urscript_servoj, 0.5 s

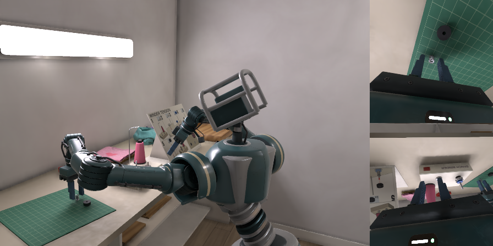R joints 107 19 -73 118 -94 88 -117, 367 44 133, 42 33 -85, -62 78 0, 31. L joints -34 106 38 94 104 -92 34, 414 468 29, 0 0 -100, -34 94 0, 33. Torso joints 224. Base. Camera -648 864 553, 73 -65 -21, -66 -75 3
servoj([1.8612, 0.3313, -1.2683, 2.0638, -1.6388, 1.5324, -2.0364]) # right
rq_move(184) # right
servoj([-0.5882, 1.8569, 0.6593, 1.6481, 1.8099, -1.6026, 0.5931]) # left
rq_move(178) # left
set_torso([0.224])
set_base([0.000, 0.000, 0.0000])

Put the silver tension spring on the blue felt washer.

servoj([-0.5927, 1.8552, 0.6557, 1.6507, 1.8070, -1.5942, 0.5941]) # left
rq_move(185) # left
set_base([0.000, 0.000, -0.0006])
